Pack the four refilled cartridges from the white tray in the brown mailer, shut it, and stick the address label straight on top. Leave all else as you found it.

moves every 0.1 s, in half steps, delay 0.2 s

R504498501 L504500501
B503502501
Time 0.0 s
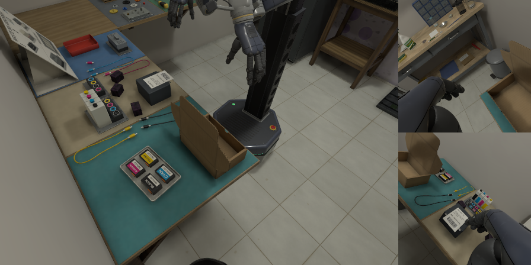C552 R488622499503599488445491417096t515488623i521606624m504606625r487607622l472604602e515634573 L535612397489599497447497584096t515512623i521394624m504394625r487393622l472396602e555601483

B510508503
B519515506
B528522509
B536529512
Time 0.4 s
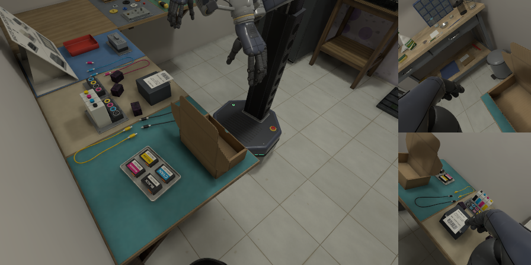C552 R488622496503599487446491416096t515488623i521606624m504606625r487607622l472604602e514634570 L536612395489599496446497584096t515512623i521394624m504394625r487393622l472396602e555601480

L501502492 B542534514
B547538516
B549540517
B550540517
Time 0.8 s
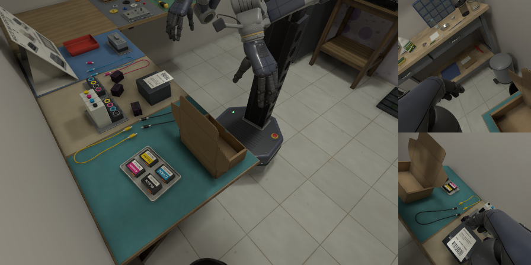C552 R489622469504599488449491414096t515488623i521606624m504606625r487607622l472604602e512634548 L540612370489599497443497582096t515512623i521394624m504394625r487393622l472396602e556601460

B548539516
B546536515
B541532514
B534527512
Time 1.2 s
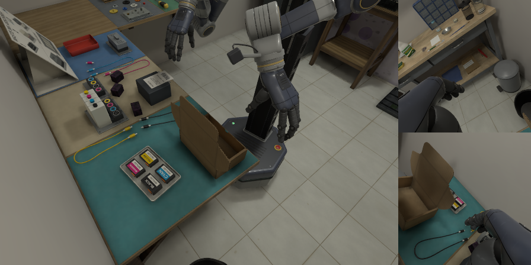C552 R490622436504599488454492412096t515488623i521606624m504606625r487607622l472604602e510634517 L546612340489599496439496579096t515512623i521394624m504394625r487393622l472396602e558601430

B526521509
B518514506
B508506503
hold
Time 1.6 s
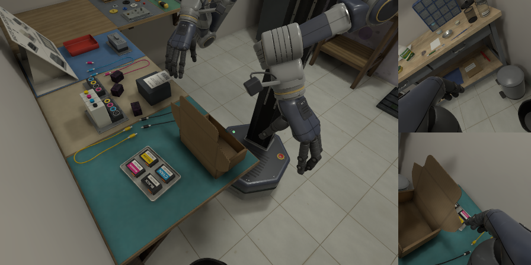C552 R493622415504599489457492410096t515488623i521606624m504606625r487607622l472604602e509634494 L552612320489599496436496577096t515512623i521394624m504394625r487393622l472396602e560601410

hold
hold
hold
hold
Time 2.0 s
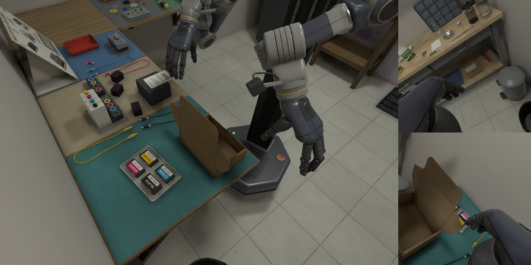C552 R493622415505599488457491410096t515488623i521606624m504606625r487607622l472604602e509634491 L552612321489599495436497577096t515512623i521394624m504394625r487393622l472396602e561601407

R503500496
hold
hold
hold
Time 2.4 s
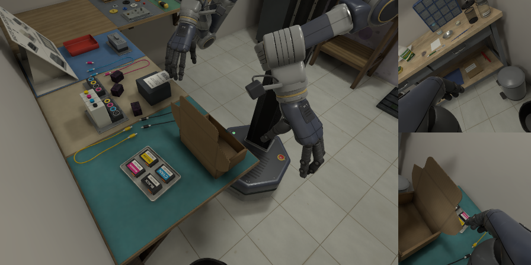C552 R492622413505599488457492410096t515488623i521606624m504606625r487607622l472604602e509634491 L552612319490599496436496577096t515512623i521394624m504394625r487393622l472396602e561601407

hold
R502506498e498506500 L502506498e500506498
R502518498e498518500 L504518499e500518498
R504532501e498532500 L504532501e500532498
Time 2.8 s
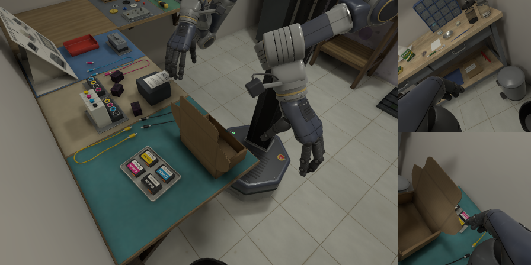C552 R492622414505599488457491410096t515488623i521606624m504606625r487607622l472604602e509634491 L552612320489599496436497577096t515512623i521394624m504394625r487393622l472396602e561601407

R504544503e506544499 L502544502e500542500
R502552502e516550500 L502554502e502548500
R502546500e510546499 L504548501e502546500
R502538500e498540500 L504540501e500540498
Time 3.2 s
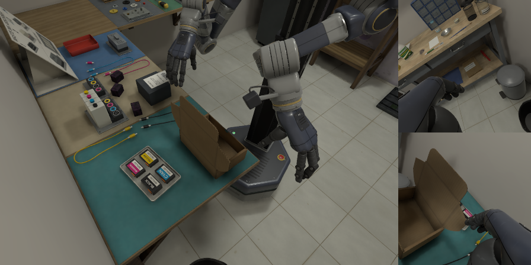C552 R493631414505599488457491410096t515488623i521606624m504606625r487607622l472604602e510641491 L552621320490599496436497577096t515512623i521394624m504394625r487393622l472396602e561608407

R504538501e498540500 L502538500e500540498
R504538501e496540499 L502538500e498538498
R502540500e496540499 L504538501e498540498
R502540500e496540499 L504540501e500540498
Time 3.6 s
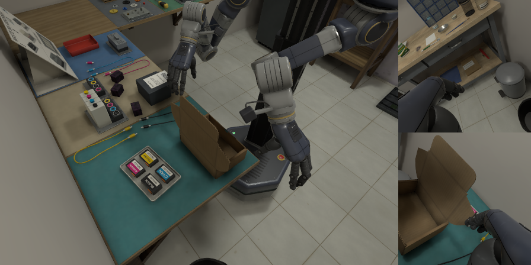C552 R493640414505599488457491410096t515488623i521606624m504606625r487607622l472604602e512650491 L552630320489599496436497577096t515512623i521394624m504394625r487393622l472396602e561617407

R502536500e494538499 L504538501e500540498
R504526501e482532499 L502528500e497532495
R504512503e480518499 L502512500e497518495
hold
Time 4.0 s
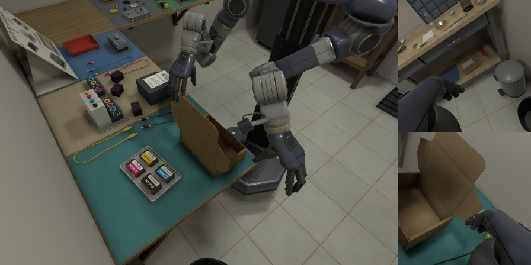C552 R492649414505599488457491410096t515488623i521606624m504606625r487607622l472604602e511659491 L552639320489599496436497577096t515512623i521394624m504394625r487393622l472396602e561626407

hold
hold
hold
hold
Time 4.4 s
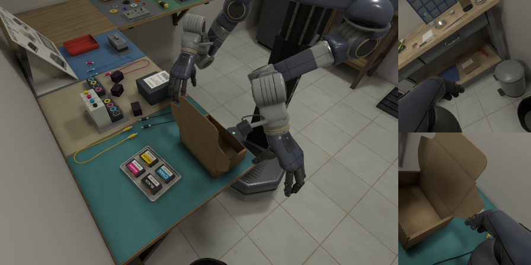C552 R493649414505599488457491410096t515488623i521606624m504606625r487607622l472604602e509662491 L552639320489599496436497577096t515512623i521394624m504394625r487393622l472396602e561629407

Ri499500500m500496500
R502500500i497500500m500476497r500484501l500495502
Ri496500500m501450480r500456492l502471507
Ri495500500m502446456r502439465l506443491
Rm502468457r503454448l507443463
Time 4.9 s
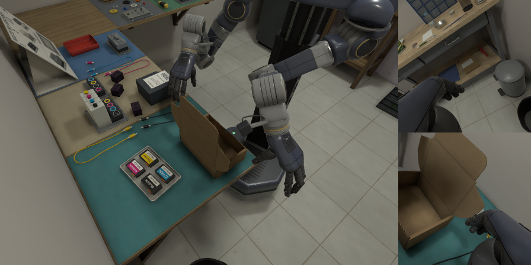C552 R492650414505599488457491410094t515488623i519606624m504589624r487595623l472600604e509662491 L552640320490599496436497577096t515512623i521394624m504394625r487393622l472396602e561629407

Rm501489475l504469455
Rr501497482l500494469
Rm500499495l500500490
Rr500501496l501501496
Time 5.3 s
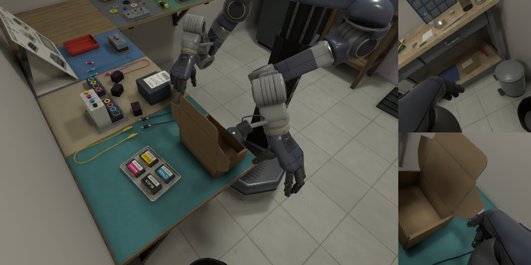C552 R492650414505599488457491410072t515488623i515605624m506544578r490539571l478538567e509662491 L552640320489599496436497577096t515512623i521394624m504394625r487393622l472396602e561629407

hold
Rr500500498l501500498
Rr500500499l500500499
R502498500500498502500t500506502i500490502 L506500501500502502500
R500498500499492506500t500512502 L510500503499506508500
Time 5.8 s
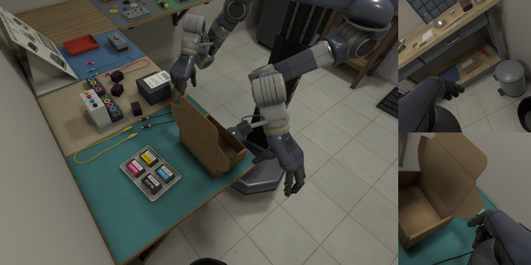C552 R492650414505599488457491410072t515488623i515605624m506544574r490540567l479539560e509662491 L552640320489599496436497577096t515512623i521394624m504394625r487393622l472396602e561629407

R498496502501486510500t500511501i500492501 L515502506496512512500
R497494504500480514500t500509500i500495500 L521502507493518517500
R495494503499474518500t500502499i500496500 L525502510495522521500
R493494503499472520500i500499500 L525502510495524523500
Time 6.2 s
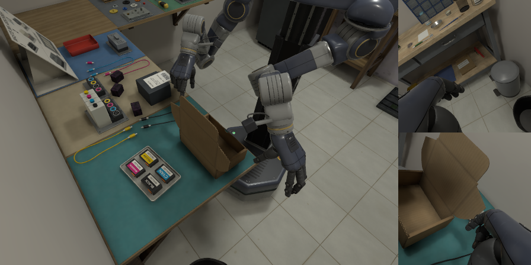C552 R492649414501599489462490408056t515498625i515595626m506544574r490540566l479539559e509661491 L553640320484599495440495580096t515512623i521394624m504394625r487393622l472396602e561630408

R493494503499470520500t500506500i500494500r500500499 L527504510492524525500
R493494503499470520500t500502500i500499500r500501500 L527504510492524525500
R495494505501470522500t500506500i500495500r500500499 L527502508492524525500
R495494505501470522500t500499500i500501500r499500500 L527504508493524523500
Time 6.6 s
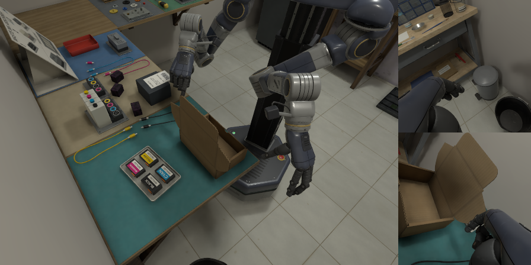C552 R490648414490599487484486402050t515502624i515591626m506544574r490540566l479539559e508661494 L557641322467594495456490589096t515512623i521394624m504394625r487393622l472396602e564635412

R493494503499470520500r499500500e491490517 L527504508493526523500
R493494503499472520500 L525504508492526525500
R493494505499472520500i500501500 L525504510492524525500
R493494505499470520500r501500500 L527504508492524525500
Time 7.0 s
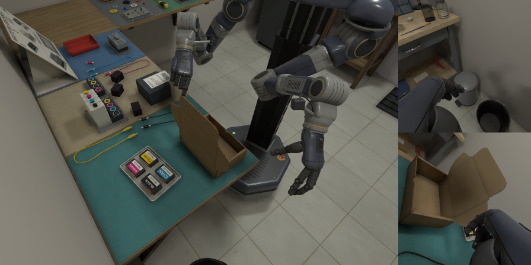C552 R487647415477596483509485402047t515504624i515589626m506544574r490540566l479539559e507659497 L562641324450586497476489597096t515512623i521394624m504394625r487393622l472396602e566639412

R493494503499470520500 L525504508494526525500e504502472
R493494503501470520500 L525504508494526525500e503498468
R493494505501470522500 L523504507493524523500
R493494507499470522500 L523504507493520521500
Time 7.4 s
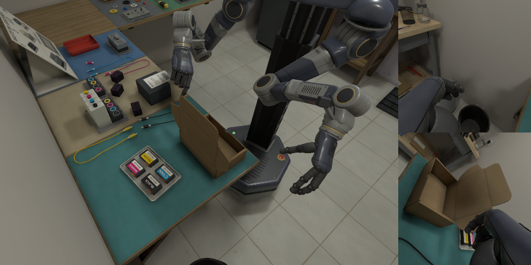C552 R485646416467592477533488406048t515504624i515590626m506544574r490540566l479539560e506658499 L566642326434575504497492600096t515512623i521394624m504394625r487393622l472396602e568641408

R493494505499472520500 L519502507495518518500
R493496505500476516500 L516502504496514514500
R495496505500480514500 L510502501499508510500
R497496504501484510500
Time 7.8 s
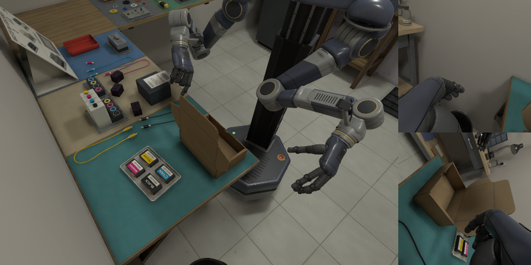C552 R483645416459586468554495416048t515504624i515590626m506544574r490540566l479539560e504656502 L570642328425565512514498599096t515512623i521394624m504394625r487393622l472396602e570642401

R498498502501490508500
L502498502
R502498500500498500500
R504498501
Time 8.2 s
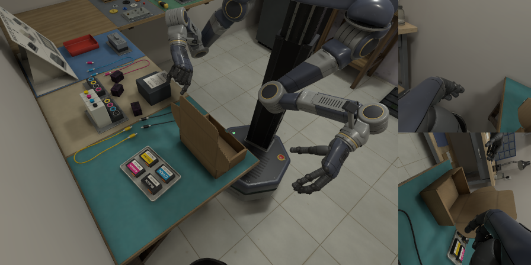C552 R481644417456582463564500424048t515504624i515590626m506544574r490540566l479539560e503655503 L571642328422561514518500598096t515512623i521394624m504394625r487393622l472396602e571642399

hold
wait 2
R504498503 L504500501
hold
hold
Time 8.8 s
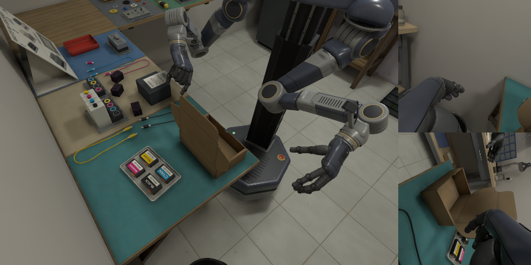C552 R481644417457582463565500424048t515504624i515590626m506544574r490540566l479539560e503654503 L571642328422562514517500598096t515512623i521394624m504394625r487393622l472396602e571642399

hold
Le518522503
Le542548506
Le555556508
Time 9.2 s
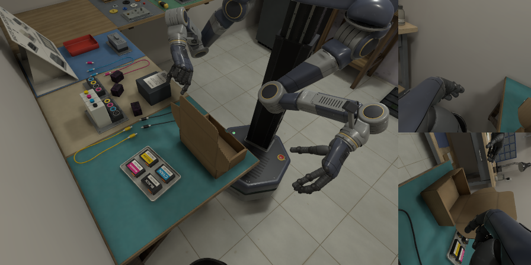C552 R481644417457582463565500424048t515504624i515590626m506544574r490540566l479539560e503654503 L571642328422562514517500598096t515512623i521394624m504394625r487393622l472396602e571642399

Le560554507
Le562550505
Le562544505
Le562538503
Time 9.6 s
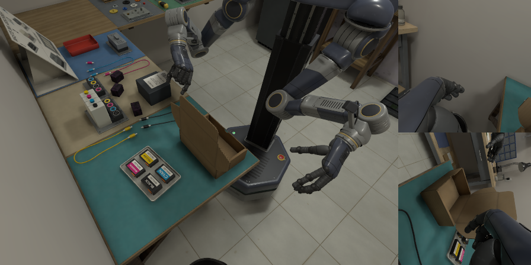C552 R481644417457582463565500424048t515504624i515590626m506544574r490540566l479539560e503654503 L571642328423562514518499598096t515512623i521394624m504394625r487393622l472396602e582653400

Le562534503
Le559528501
Le540518500
hold
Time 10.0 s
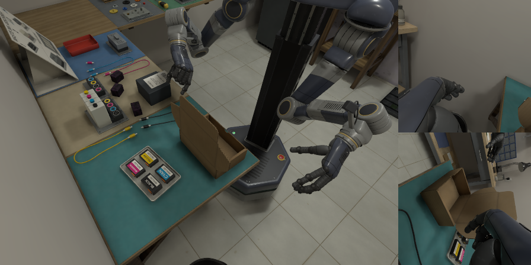C552 R481644417457582463565500424048t515504624i515590626m506544574r490540566l479539560e503654503 L571642328423562514517499598096t515512623i521394624m504394625r487393622l472396602e595661401

hold
R487506490
R473516478
R458524468500498500500e483492491
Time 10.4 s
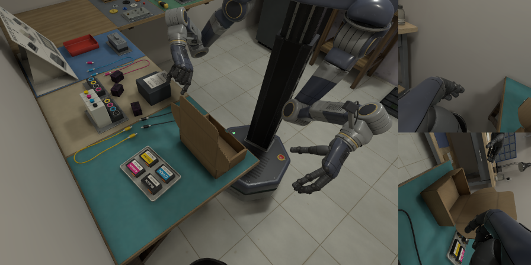C552 R481644416457582463565500424048t515504624i515590626m506544574r490540566l479539559e503654503 L571642328422562514517500598096t515512623i521394624m504394625r487393622l472396602e600664401

R447528460e475488488
R438534452500498502500e471488479
R437536446498498502500e470488471
R443536437498496502500e467484465
